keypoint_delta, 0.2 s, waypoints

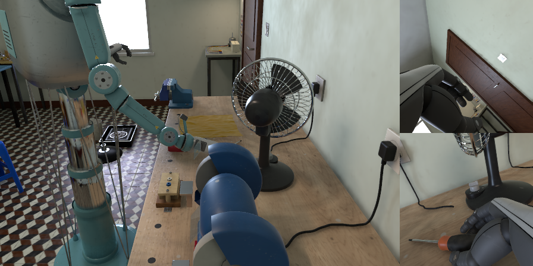R 68 557 1091, 53 54 65, 77 -1 -63, 35, tips 15 22 124, 21 72 125, 5 71 124. L -388 323 1705, 42 65 63, -44 75 -49, 31, tips 15 -24 124, 21 -70 126, 4 -70 125. Base. Camera 577, -1 41 91, 100 2 0

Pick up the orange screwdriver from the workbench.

R499502500505500496494501505t500504500i500496500m499497501 L501500500501496502497503498t500500500i500499500m500500500 B500500500
